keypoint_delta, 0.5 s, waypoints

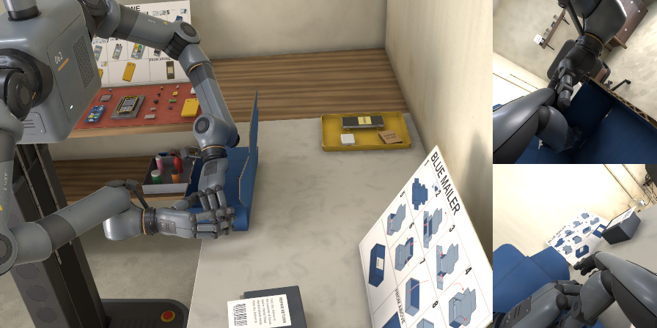R -153 790 1031, 78 10 62, 63 -2 -78, 96, tips 17 -13 122, 29 106 123, 6 107 125, -18 107 121. L -145 844 1054, 24 92 -32, 19 27 94, 4, tips 16 -40 121, 25 -60 124, 6 -60 123, -14 -62 120. Base. Camera 1686, -5 55 83, 100 10 0

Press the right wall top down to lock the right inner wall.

R499512499502501496497501503t500500500i500499500m500500500r500500500 L501502499498498496500501505t504482493i499514495m500507497r500501500 B500500500
